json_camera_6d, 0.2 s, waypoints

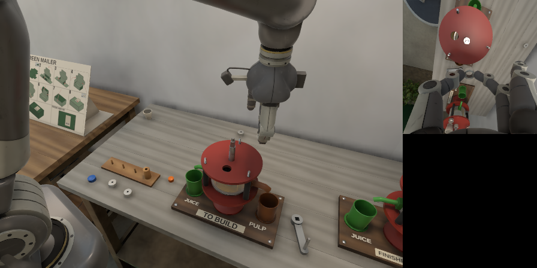R 150 -12 581, 5 75 66, 17 -66 74, 19, tips 0 -23 176, 30 102 174, 0 19 178, -30 99 175. Base. Camera 658, -3 -79 -61
{"arm": {"position": [0.150, -0.012, 0.581], "rotation": [-0.985, -0.075, 0.156, 0.166, -0.656, 0.736], "gripper": 0.019, "thumb": [0.000, -0.023, 0.176], "index": [0.030, 0.102, 0.174], "middle": [0.000, 0.019, 0.178], "ring": [-0.030, 0.099, 0.175]}, "base": [0.000, 0.000, 0.000]}

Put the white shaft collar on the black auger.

{"arm": {"position": [0.100, -0.026, 0.575], "rotation": [-0.985, -0.084, 0.148, 0.167, -0.651, 0.741], "gripper": 0.004, "thumb": [0.000, -0.017, 0.174], "index": [0.030, 0.109, 0.170], "middle": [0.000, 0.010, 0.175], "ring": [-0.030, 0.099, 0.175]}, "base": [0.000, 0.000, 0.000]}
